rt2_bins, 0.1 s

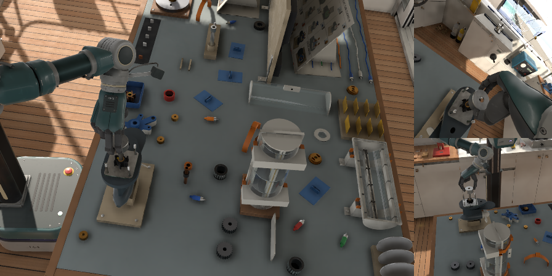R 467 -367 289, 0 -1 -100, -12 -99 1, 41, tips 15 17 124, 24 74 125, 6 74 126, -10 42 56, -22 42 51. Camera 596 -1042 1163, 9 62 -78, 100 -3 9

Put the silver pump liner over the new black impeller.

0 128 127 123 128 128 128 185 128 128 128 128 128 128 128 128 128 128 128 128 128 128 128
